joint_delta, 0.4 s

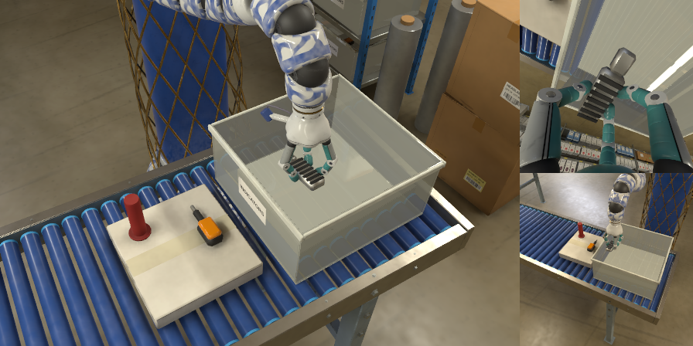R joints 42 15 -37 13 -48 -37 -92, 838 -157 1042, 10 1 -99, 0 100 2, 34, tips 0 -32 147, 16 15 144, -16 15 144. Torso joints 726. Camera 1404 -637 1818, -57 37 -73, 53 85 1

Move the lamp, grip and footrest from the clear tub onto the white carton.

R457489549552471481322485t500516494i496490497m504489497
